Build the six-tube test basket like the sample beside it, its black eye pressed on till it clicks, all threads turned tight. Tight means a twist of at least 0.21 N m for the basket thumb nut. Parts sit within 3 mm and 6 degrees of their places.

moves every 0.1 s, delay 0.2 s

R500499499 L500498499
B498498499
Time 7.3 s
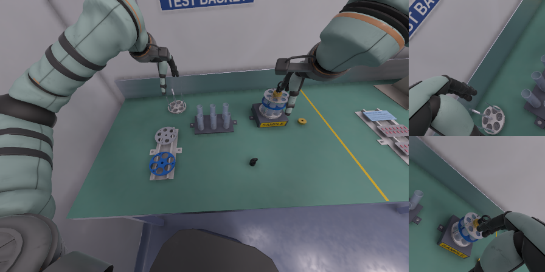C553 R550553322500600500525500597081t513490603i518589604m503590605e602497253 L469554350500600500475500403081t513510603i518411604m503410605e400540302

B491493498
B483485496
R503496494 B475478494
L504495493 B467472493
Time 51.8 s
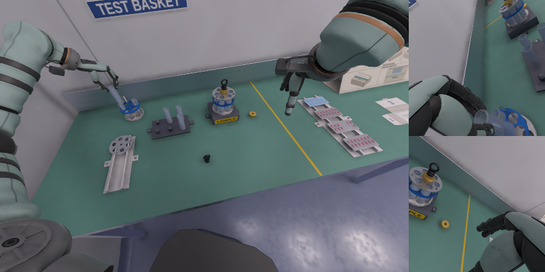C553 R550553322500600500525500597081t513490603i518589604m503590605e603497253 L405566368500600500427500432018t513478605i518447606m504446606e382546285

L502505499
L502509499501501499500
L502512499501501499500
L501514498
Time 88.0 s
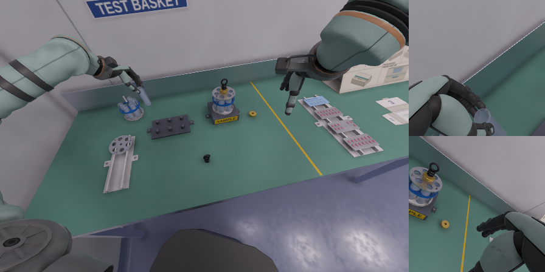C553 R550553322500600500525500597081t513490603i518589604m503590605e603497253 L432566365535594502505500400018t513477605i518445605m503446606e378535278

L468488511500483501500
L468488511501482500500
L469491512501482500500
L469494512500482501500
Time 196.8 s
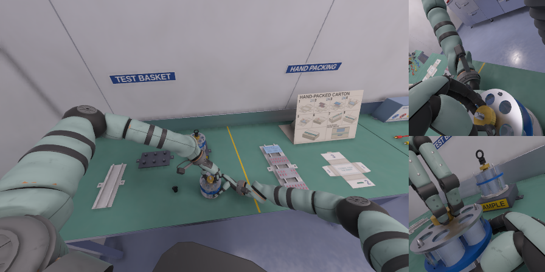C544 R507647324409534477476500597072t512498605i517588605m503578606e591586272 L504629324499600500405499530024t514480604i520443605m505443605e421550319

Rt500519501 L501498498500550499500
L500498498500550500500
L500498498501551500500t499487497e547501504
L500498498501551501500
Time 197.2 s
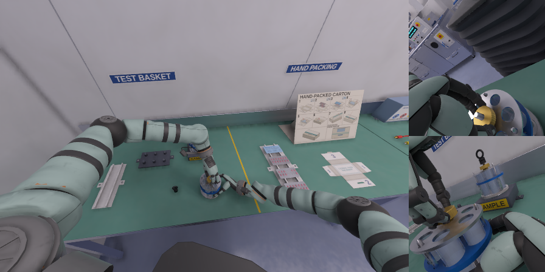C544 R507646324409534477476500597072t513498605i517588605m503578606e591586272 L504629324501600499450501587024t514480604i520444605m505443605e432558321

L500498499501550501500
L500499499501550500500
L500498499502550500500
L499498499502550501500
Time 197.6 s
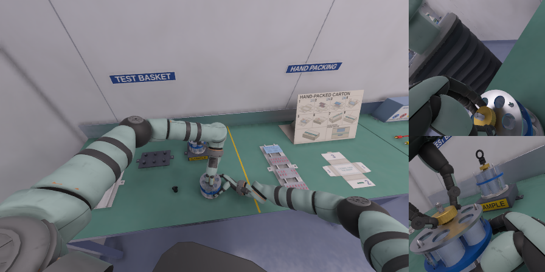C544 R507646324409534477476500597072t512498605i517588605m503578606e591586272 L504629323501600499525501597024t513480604i520444605m505443605e450559321

L499498499501550501500e521494497
L500498499501550500500
L499498499502551500500
L499498499502551500500
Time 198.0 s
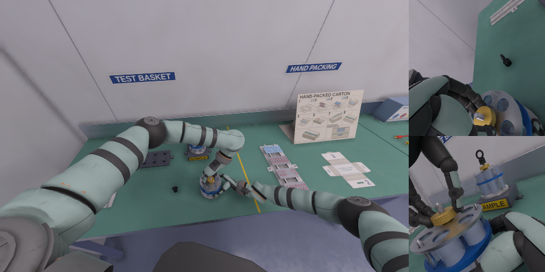C544 R507646324409534477476500597072t512498605i517587605m503578606e591586272 L504629324501600499585500553024t513480604i520444605m505443605e460558320

L499498499501550500500t498486496
L499498499501550500500
L499499499501548499500
L500498499501543499500
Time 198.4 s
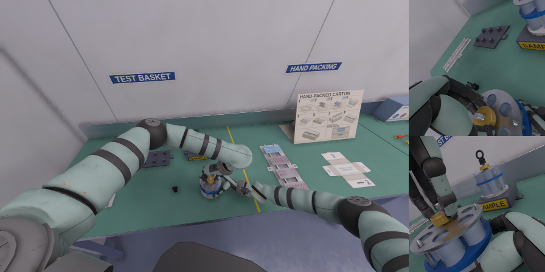C544 R507646324409534477476500597072t512498605i517587605m503578606e591586272 L504629324500600499598500479024t513480604i520444605m505443605e459560320

Ri501496501 L499498499501534500500
Rt501519501 L499498499501518500500
L500498498501505499500
L500498499
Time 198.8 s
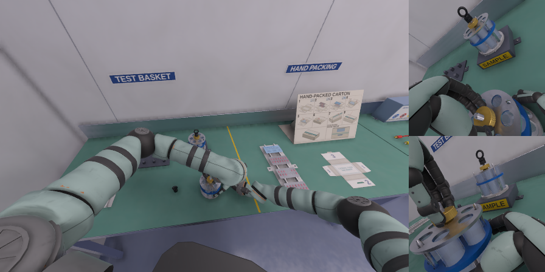C544 R507646324409534477476500597072t512498605i517587605m503578606e591586272 L504629324499600499566500425024t512480604i520444605m505443605e450569319

hold
hold
hold
hold
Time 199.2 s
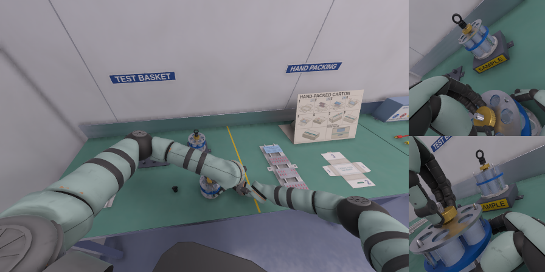C544 R507646324409534477476500597072t513498605i518587605m503578606e591586272 L504629324500600500563500422024t512480604i520444605m505443605e448570319

hold
hold
hold
hold
Lt501486497
hold
hold
hold
hold
hold
hold
hold
hold
hold
hold
hold
hold
Ri500496501
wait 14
Lt501490498i499505499m500505499
Lt500497500i500502500m500501500
Lt500501500i500499500m500499500
Lt500501500i500499500m500499500
Lt500502500i500498500m500498500
Lt500502500i500498500m500498500
Lt500506500i500493500m500494500
Li500493500m500494500
Lt500503500
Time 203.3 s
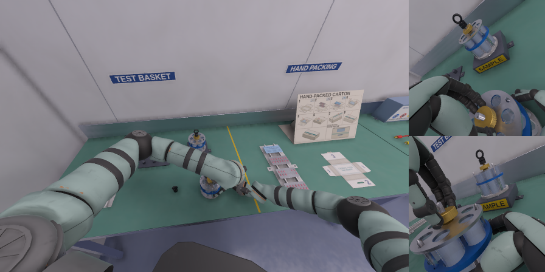C544 R507646324409534477475500597072t512498605i517587605m503578606e591586272 L504629324500600500563500422030t512483605i521441606m505440606e448570319

hold
hold
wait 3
L500498498500496500500
L500498498500482500500
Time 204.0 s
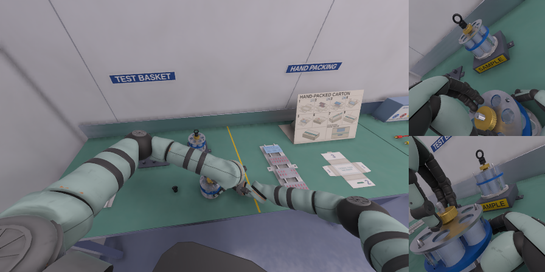C544 R507646324409534477475500597072t512498605i517587605m503578606e591586272 L504629324500600500563500422040t512487605i521434606m505435606e448570319

L500499499500467500500
L500498499500456500500
L500498499500450500500
L499498499500449500500e517488499
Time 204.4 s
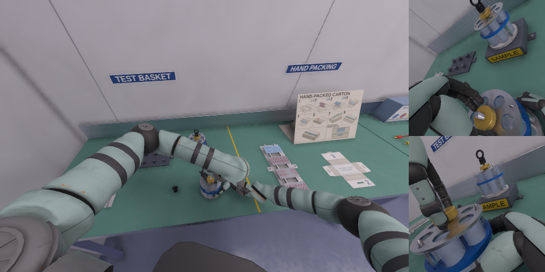C544 R507646324409534477475500597072t512498605i517587605m503578606e591586272 L504629324500600500586500449040t512487605i521434606m505435606e454564320

L499498499500448500500
L499498499500448500500
L500498499500448500500
L499498500499448500500
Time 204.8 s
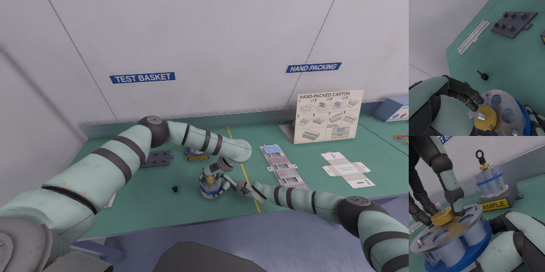C544 R507647324409534477476500597072t512498605i517587605m503578606e591586272 L504629324500600500597500526040t512487605i521434606m505435606e462557320

L498498499499448500500
Rt500518501 L498499499500448500500
L499499499500449500500
Ri501496501 L499499499500449499500
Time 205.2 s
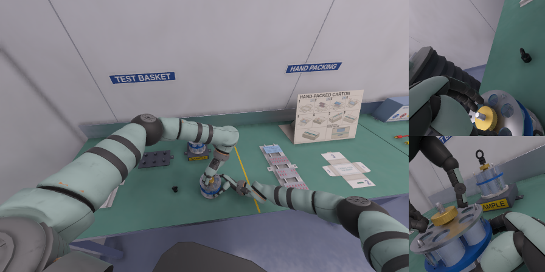C544 R507647324409534477475500597072t512498605i517587605m503578606e591586272 L504629323500600500548500588040t512487605i521434606m505435606e457557321

L499499499500448499500e459500501
L498499499500448500500
L498499498500448500500
L499498498501448499500e459492494
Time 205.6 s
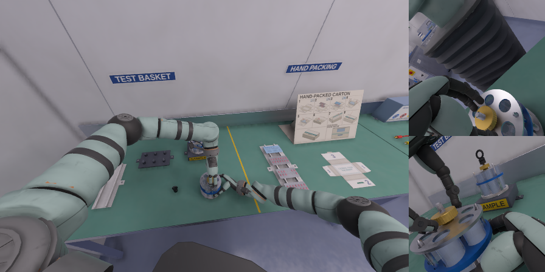C544 R507646324409534477475500597072t512498605i517588605m503578606e591586272 L505629324499600500471500596040t512487605i521434606m505435606e441557322

L499498498501449499500
Rt501519501 L499499499501450500500e477477496
L500500498501453500500e497461501
L500498498501463499500e511459503
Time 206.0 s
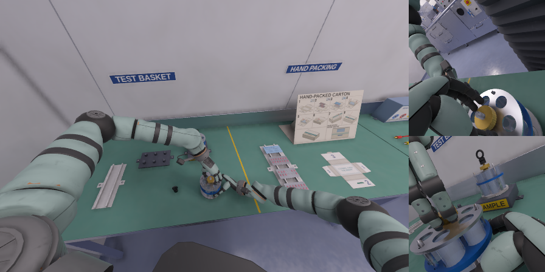C544 R507647324409534477475500597072t512498605i517588605m503578606e591586272 L504629324499600500411499546040t512487605i521434606m505435606e424553320

L501497496499474498500e502483500
L501498494499475499500e482521495
L500499497500470500500e473542491
L499498500501461500500
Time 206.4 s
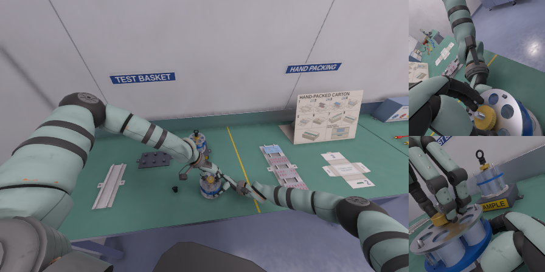C544 R507647324409534477475500597072t512498605i517588605m503578606e590586272 L504630324499600499400499496040t512487605i521434606m505435606e424540320

L500498501501452500500
L501498500501448499500
L501498500501447500500e521532500
L501498499501447500500
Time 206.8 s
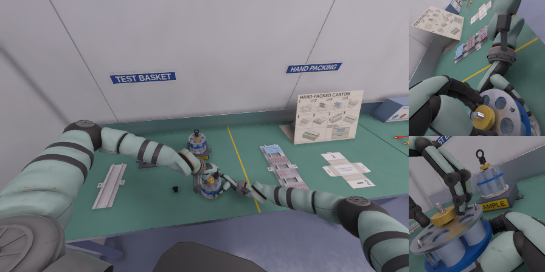C544 R507647324409534477475500597072t512498605i517588605m503578606e591586272 L504629324499600499422499438040t512487605i521434606m505435606e416558316

L501498498501448500500e539524503
L501499498500454501500
L501499498500463501500
L501499498501479501500
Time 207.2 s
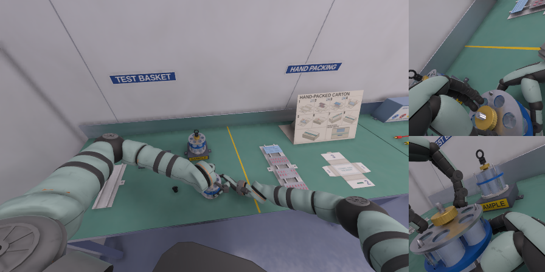C544 R507647324409534477475500597072t512498605i517588605m503578606e591586272 L504629324501600499489499401040t512487605i521434606m505435606e427571317

hold
hold
hold
hold
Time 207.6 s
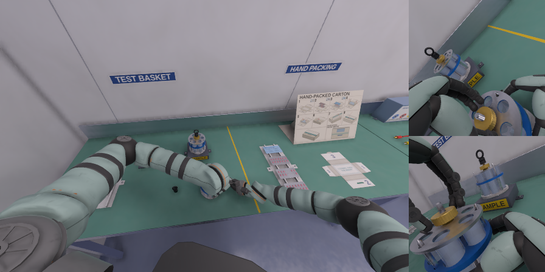C544 R507647324409534477475500597072t512498605i517588605m503578606e591586272 L504629324501600500515500401040t512487605i521434606m505435606e436574317

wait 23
Rt501518501
hold
hold
hold
hold
hold
hold
hold
hold
hold
Lt500497500i499503500m500503500
Lt500493500i499506500m500506500
Li500506500m500506500
Lt500494500i500507500m500507500
Lt500495499i500507499m500507499
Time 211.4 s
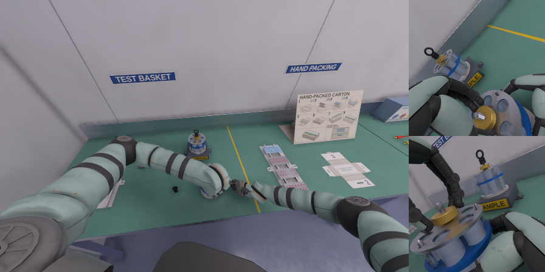C544 R507647324409534477475500597072t512498605i517587605m503578606e591586272 L504629324500600500515500401035t513485605i520437606m505437606e436574317

Lt500499500i500502500m500502499
Lt501494499i500503499m500503498
Lt501489497i499505498m500505497
Lt501485496i499508498m500508497
L500498498
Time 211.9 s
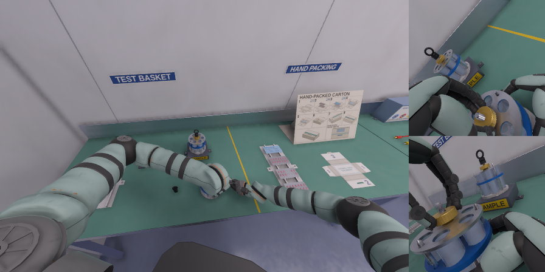C544 R507647324409534477475500597072t512498605i517587605m503578606e591586272 L504629324500600500515500401025t513480605i520442605m505442605e436574317

L500498498
hold
Lt501487497
hold
L500499498500501500500
L500499498500513500500
L500498498500528500500
L499499499500541500500e467486499
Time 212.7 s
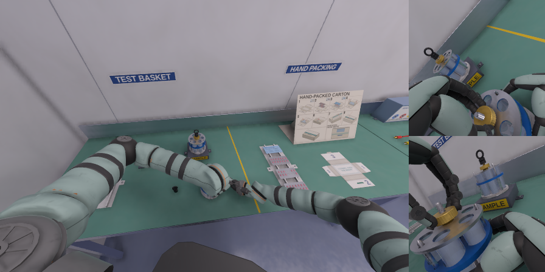C544 R507647324409534477475500597072t512498605i517587605m503578606e591586272 L504630324500600500512500401024t513479604i520442606m505442605e436574317

L499499499500549500500
L500498498500553500500
L500498498499554499500
L499499498499553499500e483464502
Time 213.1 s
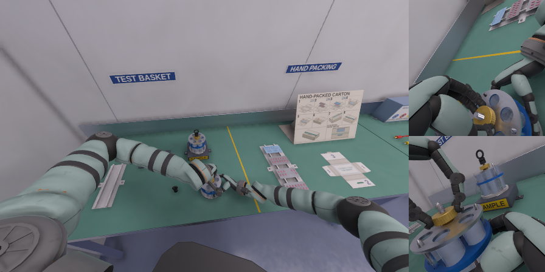C544 R507647324409534477476500597072t512498605i517587605m503578606e591586272 L504629324499600500450499413024t514479604i520443605m505442605e423569316

L499499498500550499500
L500499499499543499500
L501498499499536499500
L500498500500529500500t500492498i499504499m500506499
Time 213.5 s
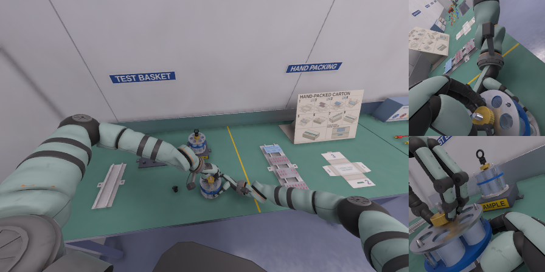C544 R507646324409534477475500597072t512498605i517587605m503578606e591586272 L504629323499600500404499473023t513478604i520443605m505442605e416554317

L500498501501524500500t500491498
L501498500501531500500
L500498498500544500500t499490498i499505499m500507498
L499498498499551499500t498488497e512537501
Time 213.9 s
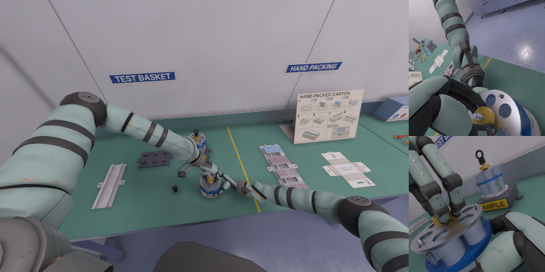C544 R507646324409534477476500597072t512499605i517588605m503578606e591586272 L504629324499600500401499516023t514479604i520444605m505442606e424540320

L500498498499553499500t498487496i499506498
L502498498500553499500
L502498498500553500500e545509505
L501498498500554500500i499504499
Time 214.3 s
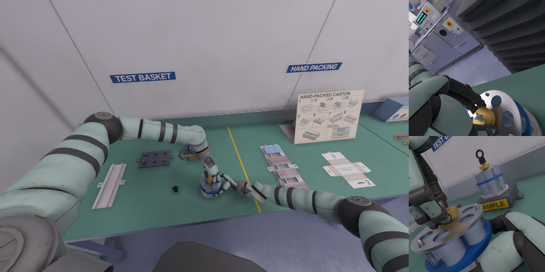C544 R507646324409534477476500597072t512499605i517588605m503578606e592586272 L504629323500600500439500579023t514479604i520444605m505443606e429555320

L500498498500554500500
L500498498501553500500e545500499
L500498497501553501500
L500498497501554501500
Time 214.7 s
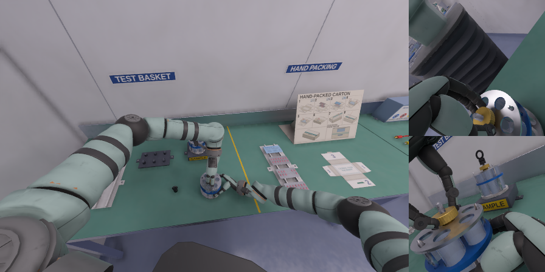C544 R507646324409534477476500597072t512499605i517588605m503578606e591586272 L504629323501600499515501599023t514479604i520444605m505443606e446558322

Rt502518501 L500498498500554500500
L500498498500554500500t497487497
L500499498501554500500
L500499498501553500500
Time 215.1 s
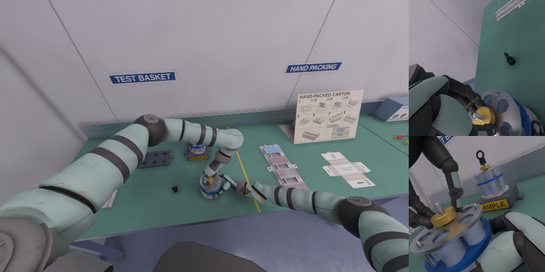C544 R507646324409534477475499597072t512499605i518588605m503578606e591586272 L504629323501600499581500558023t514479604i520444605m505443606e459557320

L500498498501553500500
L500498498501554500500
L500499499501553500500t496488496m500507497
L500499499501548499500
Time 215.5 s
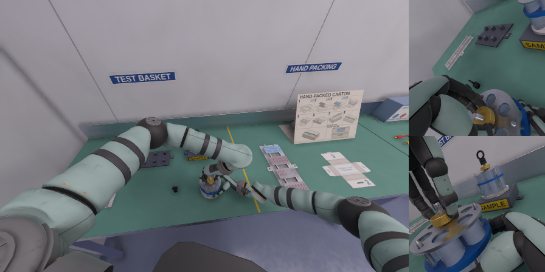C544 R507646324409534477475499597072t512498605i518588605m503578606e591586272 L504629323500600499598500482023t514478604i520443605m505442606e460559320

L499498499501542499500
L499498499501527500500
hold
hold
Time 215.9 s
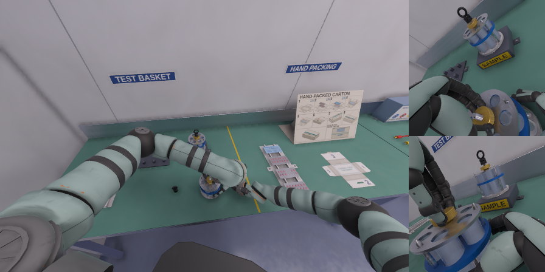C544 R507646324409534477475499597072t513498605i518588605m503578606e591586272 L504629323499600499566500425023t513478604i520443605m505442606e451568319

hold
Lt496489497i500506498
hold
hold
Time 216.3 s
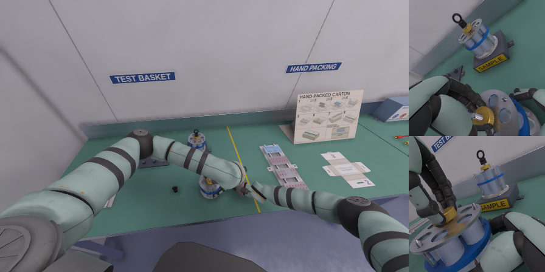C544 R507646324409534477475499597072t513498605i518588605m503578606e591586272 L504629323499600499563500422023t513478604i520443605m505441606e449569319

hold
hold
hold
hold
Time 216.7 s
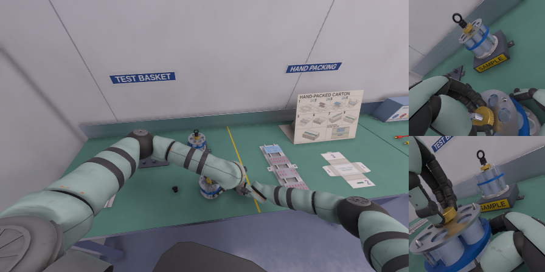C544 R507646324409534477475499597072t513498605i518588605m503578606e591586272 L504629323499600499563500422023t512478604i521444605m505441606e449569319

hold
hold
Lt499489497i498505499m500509497
hold
hold
hold
hold
hold
hold
Rt500518501
hold
hold
hold
Rt501518501
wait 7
Lt500489498
hold
hold
hold
Lt500490497
Lt500495499i500502500m500504499
Lt500501500i500499500m500499500
Li500499500
Lt499502500i500498500m500498500
Lt499502500i500498500m500498500
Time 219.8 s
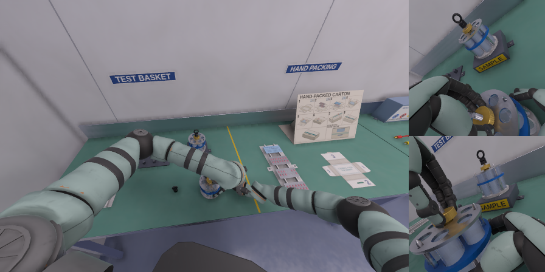C544 R507646324409534477475499597072t513499605i518588605m503578606e591586272 L504629323499600499563500422025t513479604i521443605m506440606e449569319

Ri500495501 L500498499500500499500t500504500i499497500m500496500
Lt500506500i499493500m500495500
Li499493499
Rt501518501 Lt500504500i500496500m500498499
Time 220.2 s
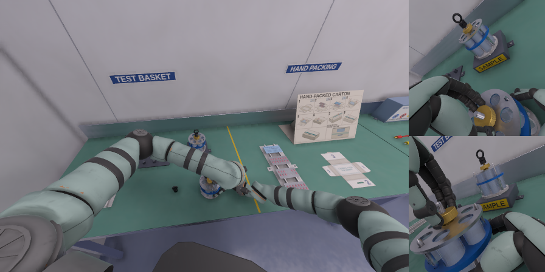C544 R507647324409534477475500597072t513499605i517588605m503578606e591586272 L504629323500600499563500422030t512481604i521439605m506438606e449570319

Li500499500
Li500501500
Li500501500
L499498499500488500500
L499498499500472500500
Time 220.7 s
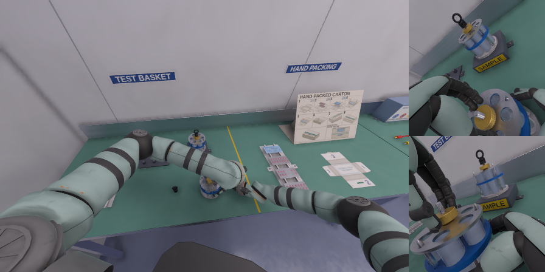C544 R507647324409534477475500597072t512498605i517588605m503578606e591586272 L504629323500600499563499422040t512487604i520434605m506434605e449570319

L500498499500459500500
L500498499500450500500
L500498499500447500500e521486499
L500498499500446500500
